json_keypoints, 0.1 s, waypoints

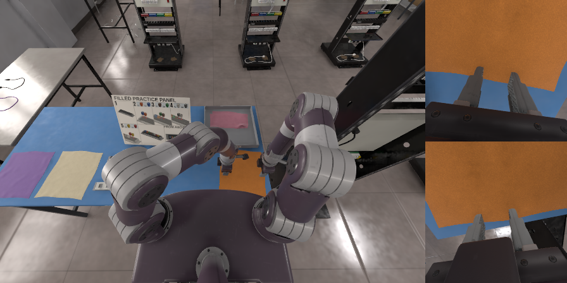R 314 -264 50, -1 0 -100, 100 -5 -1, 42. L 322 -71 48, 0 -1 -100, -100 6 0, 42. Base. Camera 10 -2 849, 52 0 -85, 0 -100 0
{"right": {"points": [314.8, -264.6, 169.6, 283.0, -262.5, 49.9, 344.5, -265.9, 49.3]}, "left": {"points": [321.7, -69.8, 168.3, 291.2, -68.8, 48.2, 352.6, -72.4, 48.4]}, "base": [0.0, 0.0, 0.000]}

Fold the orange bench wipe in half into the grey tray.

{"right": {"points": [318.2, -269.4, 156.2, 286.9, -266.7, 36.3, 348.4, -270.1, 36.0]}, "left": {"points": [323.1, -69.0, 155.0, 293.4, -67.3, 34.8, 354.8, -71.0, 35.3]}, "base": [0.3, -0.6, 0.000]}
